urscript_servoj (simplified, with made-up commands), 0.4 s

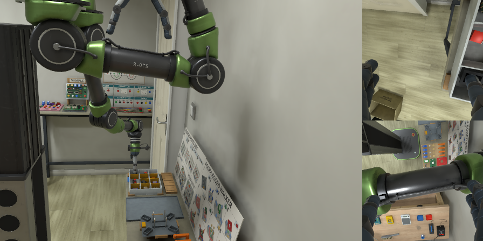R joints -4 76 129 -3 115 2, 274 -201 1619, 0 0 -100, 100 0 0, 126, tips 0 -75 146, 12 74 147, -12 74 147. L joints 60 14 59 14 -97 31, 306 585 848, -1 21 -98, 3 -98 -22, 126, tips 0 75 146, 12 -74 146, -12 -74 147. Torso joints 829. Base. Camera 235 -981 1625, 20 93 -30, 98 -18 8
right: servoj([-0.0686, 1.3251, 2.2563, -0.0484, 2.0044, 0.0322])
right: rq_move(0)
right: set_thumb([0.000, -0.075, 0.146])
right: set_index([0.012, 0.074, 0.147])
right: set_middle([-0.012, 0.074, 0.147])
left: servoj([1.0432, 0.2450, 1.0364, 0.2480, -1.6945, 0.5407])
left: rq_move(0)
left: set_thumb([0.000, 0.075, 0.146])
left: set_index([0.012, -0.074, 0.146])
left: set_middle([-0.012, -0.074, 0.147])
set_torso([0.829])
set_base([0.000, 0.000, 0.0000])

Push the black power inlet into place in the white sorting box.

right: servoj([-0.0697, 1.3255, 2.2555, -0.0491, 2.0048, 0.0329])
left: servoj([1.0610, 0.2181, 1.0736, 0.2651, -1.6813, 0.5921])
left: set_thumb([0.000, 0.076, 0.146])
left: set_index([0.012, -0.074, 0.147])
set_base([0.000, 0.000, -0.0002])
